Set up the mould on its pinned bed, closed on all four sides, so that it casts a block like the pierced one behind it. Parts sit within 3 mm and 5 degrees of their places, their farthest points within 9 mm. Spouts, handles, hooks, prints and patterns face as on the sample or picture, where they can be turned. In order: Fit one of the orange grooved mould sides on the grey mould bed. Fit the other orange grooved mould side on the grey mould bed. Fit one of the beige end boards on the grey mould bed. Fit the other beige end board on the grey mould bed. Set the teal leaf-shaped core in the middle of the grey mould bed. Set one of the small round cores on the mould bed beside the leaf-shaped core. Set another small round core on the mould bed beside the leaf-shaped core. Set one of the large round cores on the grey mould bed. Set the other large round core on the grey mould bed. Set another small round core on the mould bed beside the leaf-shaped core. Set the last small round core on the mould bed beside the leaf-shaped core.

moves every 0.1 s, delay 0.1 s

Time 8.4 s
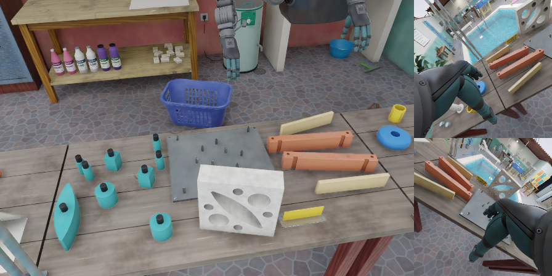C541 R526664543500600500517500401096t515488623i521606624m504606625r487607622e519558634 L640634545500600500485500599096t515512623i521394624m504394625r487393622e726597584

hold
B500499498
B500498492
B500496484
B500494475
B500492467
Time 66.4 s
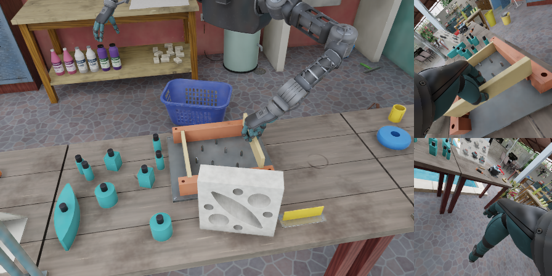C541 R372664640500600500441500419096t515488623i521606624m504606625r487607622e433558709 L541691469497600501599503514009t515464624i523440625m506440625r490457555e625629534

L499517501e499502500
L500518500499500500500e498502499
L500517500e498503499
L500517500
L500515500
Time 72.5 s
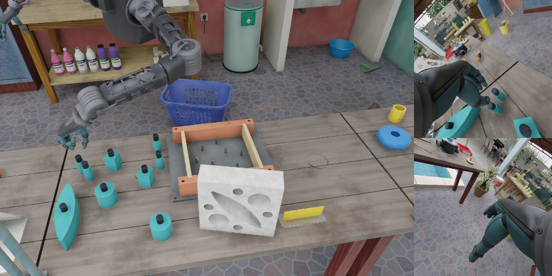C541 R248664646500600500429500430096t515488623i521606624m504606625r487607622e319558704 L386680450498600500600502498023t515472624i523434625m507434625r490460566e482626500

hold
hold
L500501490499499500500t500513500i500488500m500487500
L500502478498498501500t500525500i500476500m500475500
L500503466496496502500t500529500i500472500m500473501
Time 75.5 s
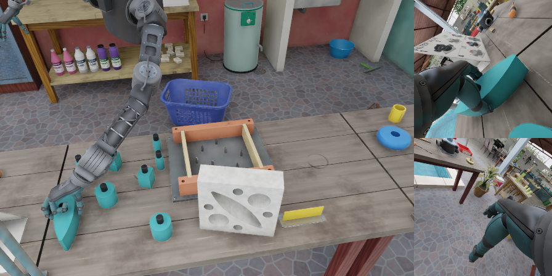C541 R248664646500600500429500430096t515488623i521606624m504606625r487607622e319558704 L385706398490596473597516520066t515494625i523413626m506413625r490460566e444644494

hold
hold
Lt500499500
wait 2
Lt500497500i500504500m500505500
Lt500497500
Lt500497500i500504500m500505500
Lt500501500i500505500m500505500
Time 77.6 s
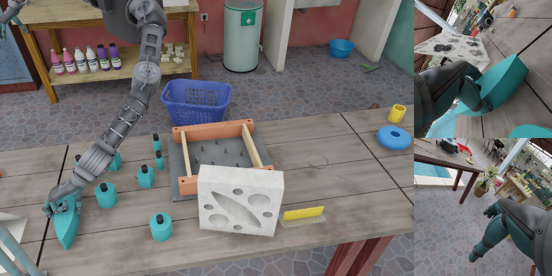C541 R247664646500600500429500430096t515488623i521606624m504606625r487607622e319558704 L385706398490596473597516520055t515490625i524420625m506420625r490459559e444644494

hold
L502500500
Lr500499498
hold
hold
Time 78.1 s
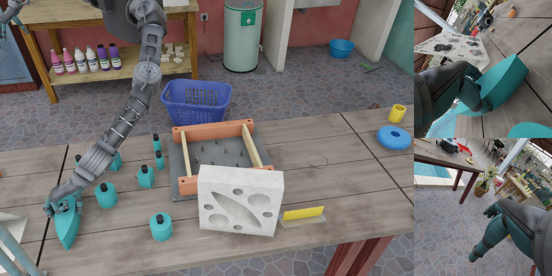C541 R247664646500600500429500430096t515488623i521606624m504606625r487607622e319558704 L385706398490596473597516520055t515490625i524420625m506420625r490458556e445644494

L500494500
L500486500e510492498
L500471499
L499456497t499472495r500499500
L500444497
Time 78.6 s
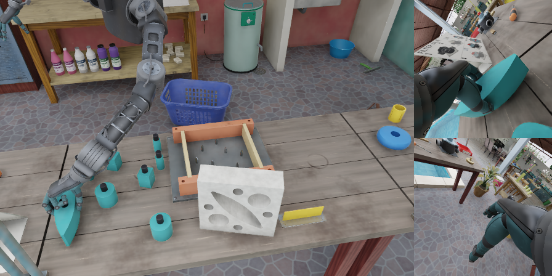C541 R248664646500600500429500430096t515488623i521606624m504606625r487607622e319558704 L385697399490596473597515520055t517491625i524420625m506421626r490457555e451640493

L503443501500499500500
L516454508500495500500
L530470515500490500500
L537485519500485500500
L533493518501483501500
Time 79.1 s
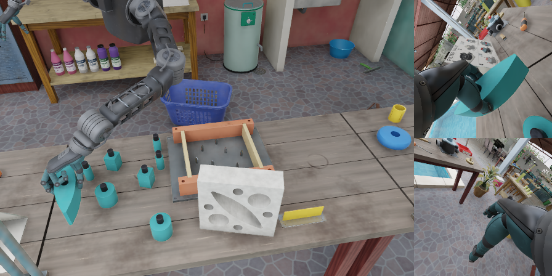C541 R248664646500600500429500430096t515488623i521606624m504606625r487607622e319558704 L397678405495596472593515534055t516491625i524420625m506420626r490457555e473630497

L528496517501482501500
L527496516500482501500
L529496516500482500500
L530497516501482500500
L529496515501482501500
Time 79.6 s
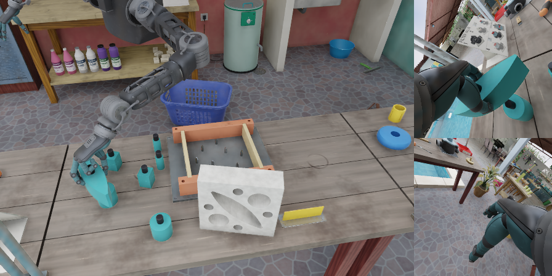C541 R248664646500600500429500430096t515488623i521606624m504606625r487607622e319558704 L413678414505596472577514563055t516491625i524420626m506420626r490457555e491619505

L528497515500482500500
L529497515500481500500
L529496515501481500500t499472495m500513496
L530496515501482500500e514488514
L529496515500482500500
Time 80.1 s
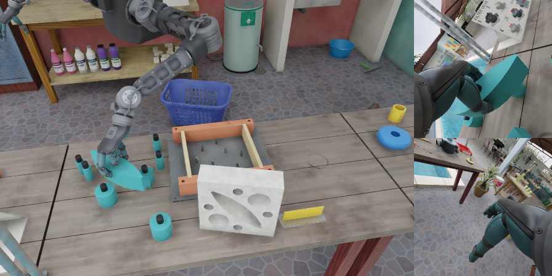C541 R247664646500600500429500430096t515488623i521606624m504606625r487607622e319558704 L429678423514596476551514585055t515491625i524420625m506420625r490457555e500610513

L529497515500481500500
L530497514500481500500
L530497514500482500500
L530496515500482500500
L529497515501482499500
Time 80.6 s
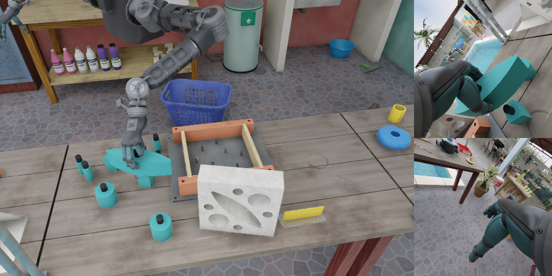C541 R247664646500600500429500430096t515488623i521606624m504606625r487607622e319558704 L446678431521596482519515597055t515491624i524421625m507420625r490457555e505604520

L529497515501482499500
L529497515500482500500
L531496514500482500500
L531497514501482500500
L530497514500482500500
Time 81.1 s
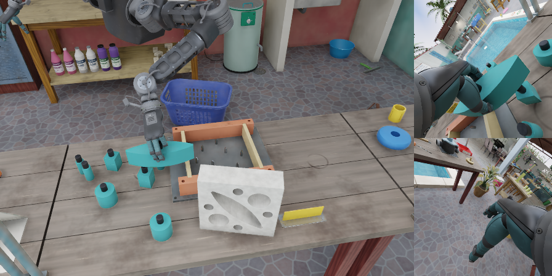C541 R247664646500600500429500430096t515488623i521606624m504606625r487607622e319558704 L463679440526596490485514598055t515491624i524421625m507420625r490457555e509599526

L529497515500482499500
L530497515501481499500
L530496515501481500500
L530496514500482500500e505496510
L530497514500482499500e505498509
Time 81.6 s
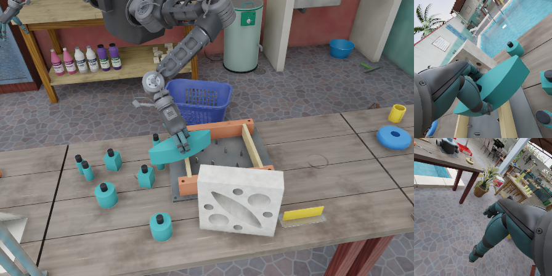C541 R247664646500600500429500430096t515488623i521606624m504606625r487607622e319558704 L479679449527596500452514587055t515491624i524421625m507420625r490456555e511596531

L530498515500482499500
L531498514500482500500
L532499515500482500500
L537501518500484500500
L541505520500486500500
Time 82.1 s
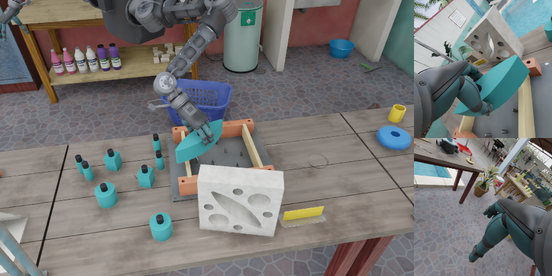C541 R247664646500600500429500430096t515488623i521606624m504606625r487607622e319558704 L496680458526596509427514567055t515491624i524421625m507420625r490456555e513594536

L537515518500491499500
L527526514500496500500
L514528508
L505523502
L500511498
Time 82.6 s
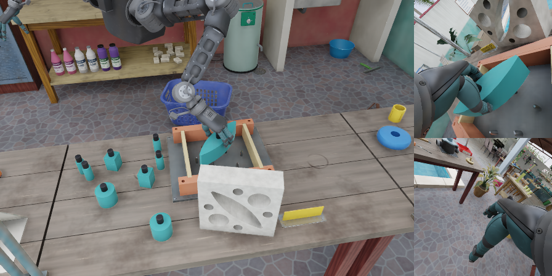C541 R247664646500600500429500430096t515488623i521606624m504606625r487607622e319558704 L509693465525596511421513560055t515491624i524421625m507420625r490456555e513593536

L500501498
hold
hold
hold
Lt501471496i498513498
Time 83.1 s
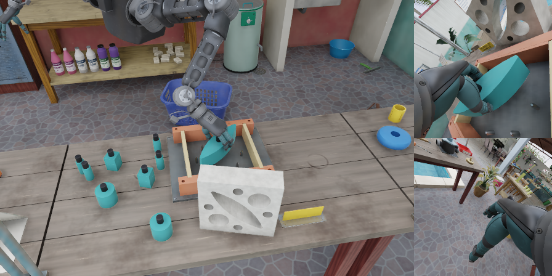C541 R247664646500600500429500430096t515488623i521606624m504606625r487607622e319558704 L509695465525596511421513560055t515491624i524421625m507420625r490456555e513594535

L500496498
L500495498
hold
hold
hold
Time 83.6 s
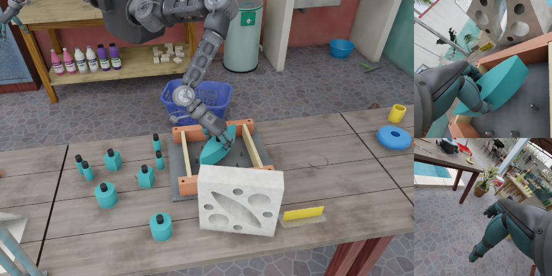C541 R247664646500600500429500430096t515488623i521606624m504606625r487607622e319558704 L509694464525596511421513560055t515491625i523420625m506420625r490456555e513594535

L501500499
L502503499
L502507499499500501500
L501510499
L501511499
